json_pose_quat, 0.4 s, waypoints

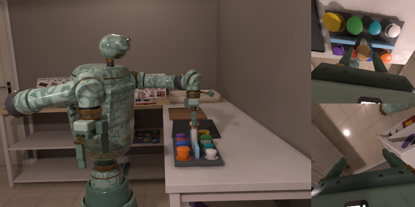R 342 -563 192, 1 0 -100, -1 100 0, 110. L 510 18 160, 0 1 -100, 23 -97 0, 56. Base. Camera 797 -1186 490, -37 91 -19, 93 36 -4
{"right": {"position": [0.342, -0.563, 0.192], "rotation": [0.005, -0.004, 1.000, -0.002], "gripper": 0.110}, "left": {"position": [0.510, 0.018, 0.160], "rotation": [0.002, -0.993, -0.114, -0.002], "gripper": 0.056}, "base": [0.000, 0.000, 0.000]}

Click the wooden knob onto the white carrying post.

{"right": {"position": [0.342, -0.564, 0.192], "rotation": [0.001, -0.004, 1.000, -0.001]}, "left": {"position": [0.492, 0.065, 0.210], "rotation": [0.003, -0.993, -0.118, -0.002]}}
